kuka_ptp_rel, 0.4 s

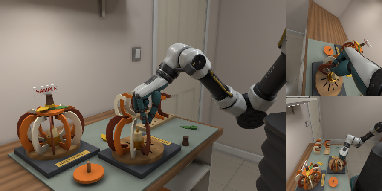R joints 5 30 133 34 -91 7, 420 -267 175, 5 1 -100, 96 29 5, 0, tips 15 36 125, 17 52 126, 6 44 66, -10 42 58, -22 41 53. Torso joints 449. Base. Camera 429 388 422, 0 -97 -25, -100 0 1

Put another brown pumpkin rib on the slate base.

PTP_REL {A1 -0.25, A2 -0.37, A3 -0.17, A4 -0.36, A5 0.23, A6 -0.35}
